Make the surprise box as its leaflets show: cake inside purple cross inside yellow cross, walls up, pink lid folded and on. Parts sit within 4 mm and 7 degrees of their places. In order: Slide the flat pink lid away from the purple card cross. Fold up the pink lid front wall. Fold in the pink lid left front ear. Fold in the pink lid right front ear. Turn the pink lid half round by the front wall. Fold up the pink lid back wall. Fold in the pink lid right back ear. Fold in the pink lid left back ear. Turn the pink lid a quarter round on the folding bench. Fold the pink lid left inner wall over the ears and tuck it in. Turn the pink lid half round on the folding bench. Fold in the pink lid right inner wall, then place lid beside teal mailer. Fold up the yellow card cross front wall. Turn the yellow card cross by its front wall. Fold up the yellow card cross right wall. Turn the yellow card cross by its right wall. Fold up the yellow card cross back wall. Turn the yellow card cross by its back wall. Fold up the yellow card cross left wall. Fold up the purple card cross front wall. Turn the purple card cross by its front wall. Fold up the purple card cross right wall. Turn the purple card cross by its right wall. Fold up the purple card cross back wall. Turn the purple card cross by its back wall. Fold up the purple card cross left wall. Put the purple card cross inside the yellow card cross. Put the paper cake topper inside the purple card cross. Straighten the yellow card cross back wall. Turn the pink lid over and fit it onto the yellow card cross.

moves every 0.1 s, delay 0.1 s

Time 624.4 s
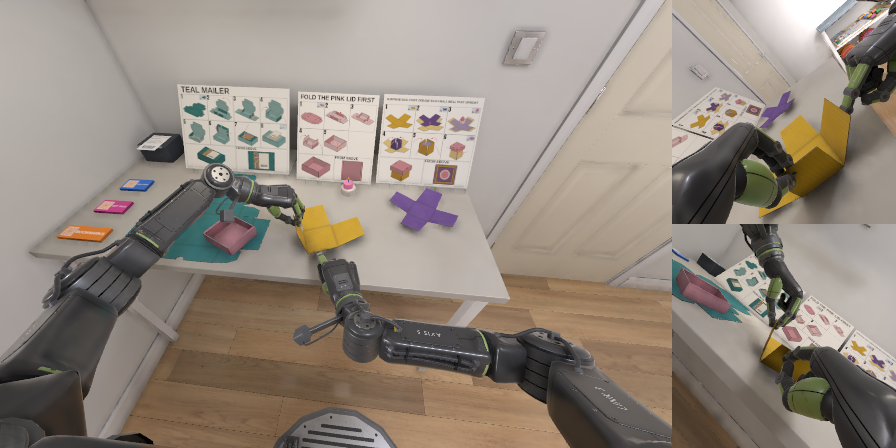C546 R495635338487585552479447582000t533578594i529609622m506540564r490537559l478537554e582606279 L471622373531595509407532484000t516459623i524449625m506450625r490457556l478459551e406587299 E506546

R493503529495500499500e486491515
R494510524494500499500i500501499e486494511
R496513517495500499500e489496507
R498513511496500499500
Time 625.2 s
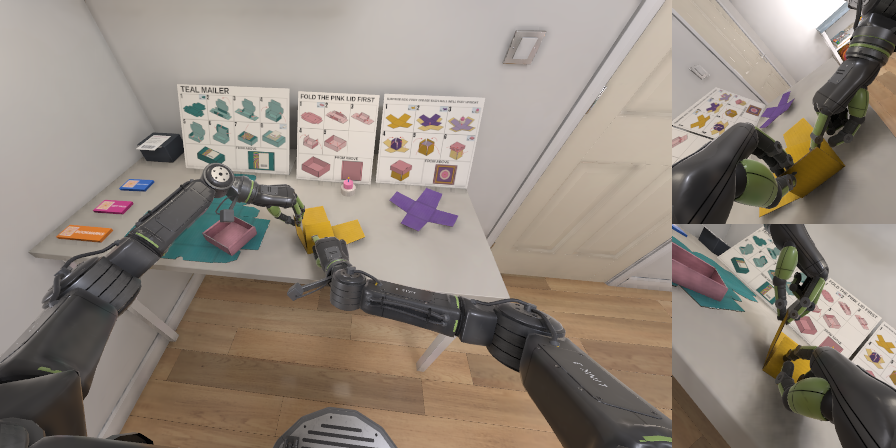C546 R491642355490591541478458588000t533578594i529611620m506540564r490537559l478537554e574602286 L471622373531595509407532484000t516459623i524449625m506450625r490457556l478459551e406587299 E506546

R500508501 L505502499498500504500
R500505501i500498501 L507499500498500507500t500476489i496514494m499513493
L506499500498501506500t500492497i499505498m500505498
R501503500 Lt500501500i500499500m500499500
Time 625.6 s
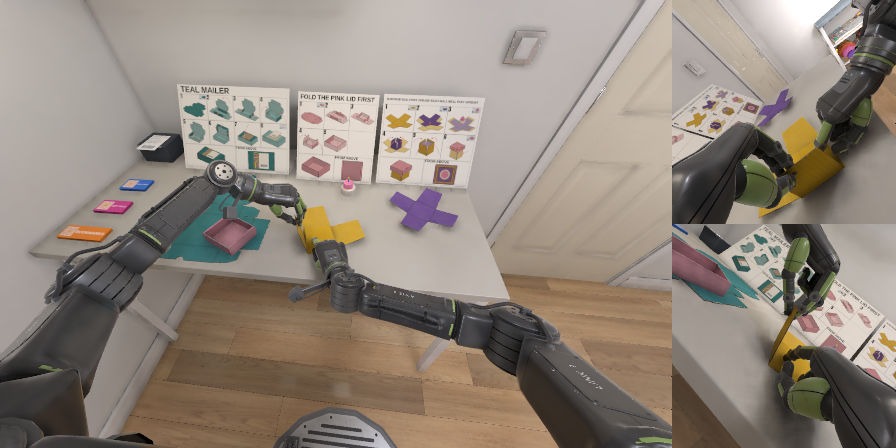C546 R490645355489590542478457588000t533578594i528612620m506540564r490537559l478537554e573603285 L472622373527596507405528483000t516460624i524449625m506450625r490457556l478459551e407586300 E506546

Ri501497502 L501500499t500503500i500497500m501497500
Ri500496502 Lt500504500i500494500m500495500
Ri500495502 Lt500512500i501486501m500484500r500502504l500501502
Ri500495502 Li500488500m500487500r500501504l500502505
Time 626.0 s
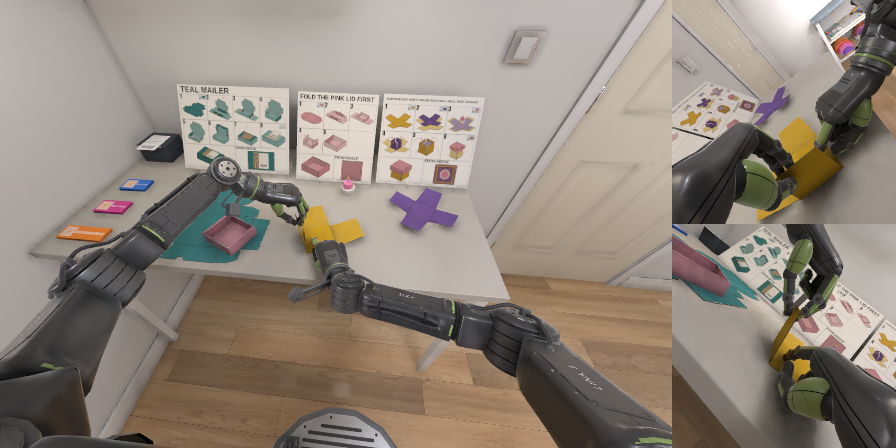C546 R490645355489590542478457587000t533578594i529613620m506540564r490537559l478537554e572604285 L473622373524597506405525484002t516463624i524446625m506447625r490457556l478459551e407585301 E506546

Ri500494502 Lt500506500r500502507l500501504
Ri500493503 Li499498500
Lr500500503l501500502
Ri499492503 L500496499r500500502
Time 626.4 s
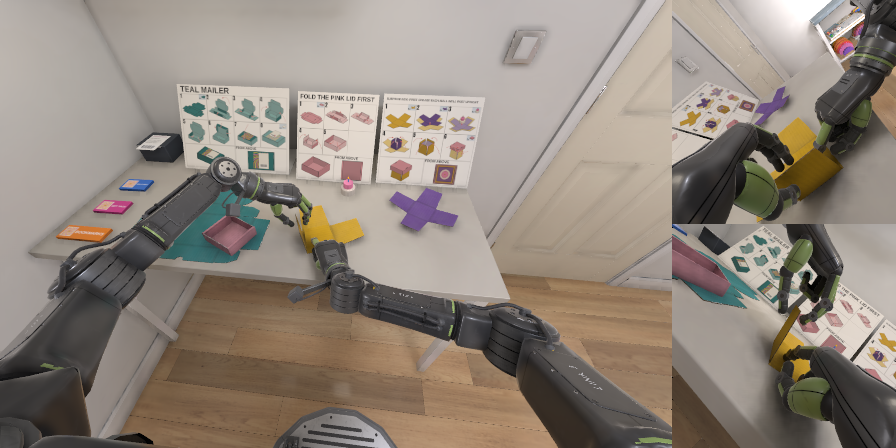C546 R490645355489590542478457587000t533578594i529613620m506540564r490537559l478537554e572604285 L473622372524597506405525484023t516472624i524434625m506434625r490460563l478460556e407585301 E506546

Ri499493503 L497484498r500500502l500500502
Ri499491503 L495472497500497500500l500500502
Ri499492503 L500477494498484502500r500500502e480489492
L508489491495471504500
